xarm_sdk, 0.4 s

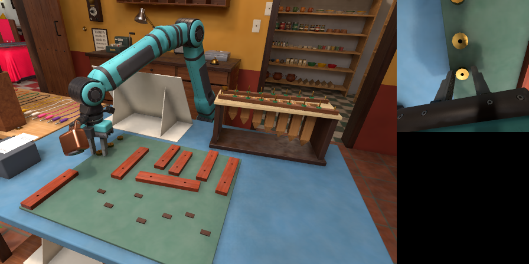R 700 -416 804, 0 0 -100, 12 99 0, 34. Base. Camera 1351 -55 1248, -88 -1 -47, -3 100 4
arm.set_servo_cartesian([700.2, -415.7, 803.5, 179.8, 0.2, 173.0])
arm.set_gripper_position(266)
base.move(0.0, 0.0, 0.0)

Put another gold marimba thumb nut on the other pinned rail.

arm.set_servo_cartesian([700.1, -415.9, 802.5, 179.8, 0.2, 173.0])
arm.set_gripper_position(219)
